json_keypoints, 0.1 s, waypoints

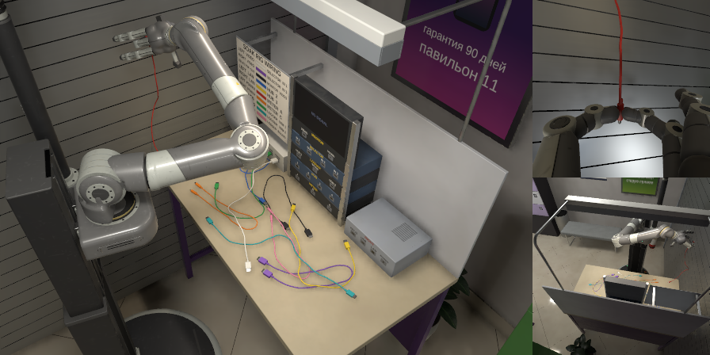R 284 532 581, -38 84 -39, -92 -40 4, 3, tips 0 -15 158, 30 97 175, 0 11 160, -30 97 175. Camera 146 -994 1338, 25 68 -69, 94 -35 0
{"arm": {"points": [329.5, 432.0, 628.5, 294.1, 536.9, 580.7, 273.0, 527.7, 581.6], "thumb": [0.0, -15.3, 158.1], "index": [30.3, 96.7, 175.2], "middle": [0.0, 11.0, 160.4], "ring": [-30.3, 96.7, 175.3]}}

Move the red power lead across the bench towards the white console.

{"arm": {"points": [398.9, 395.3, 609.8, 363.0, 496.8, 555.9, 344.7, 488.9, 556.9], "thumb": [0.0, -8.8, 153.6], "index": [30.3, 94.7, 176.3], "middle": [0.0, 0.5, 154.8], "ring": [-30.3, 95.1, 176.4]}}
